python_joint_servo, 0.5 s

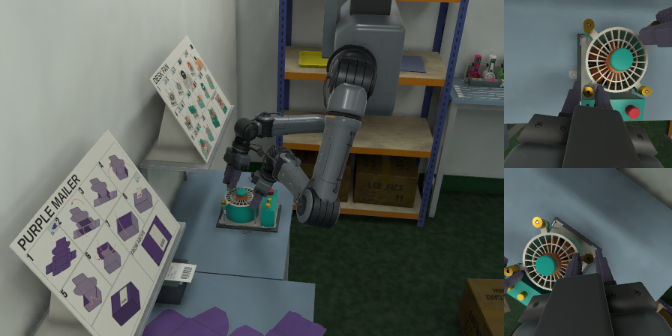R joints -6 -3 -9 99 -34 -73 -3, 428 -70 105, 26 27 -93, 71 -70 0, 28. L joints 9 29 -69 112 5 -77 59, 316 44 105, 37 -5 -93, -15 -99 0, 30. Torso joints 602. Base. Camera 101 1527 1134, 13 -85 -51, -99 -15 0
right.servo_j([-0.107, -0.054, -0.159, 1.729, -0.592, -1.274, -0.057])
right.gripper.move(0.028)
left.servo_j([0.163, 0.514, -1.208, 1.956, 0.080, -1.349, 1.036])
left.gripper.move(0.030)
torso.move(0.602)
base.move(0.000, 0.000, 0.000)

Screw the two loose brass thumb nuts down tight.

right.servo_j([-0.150, -0.053, -0.138, 1.772, -0.612, -1.276, -0.060])
right.gripper.move(0.023)
left.servo_j([0.190, 0.558, -1.271, 1.989, 0.074, -1.350, 1.103])
left.gripper.move(0.023)
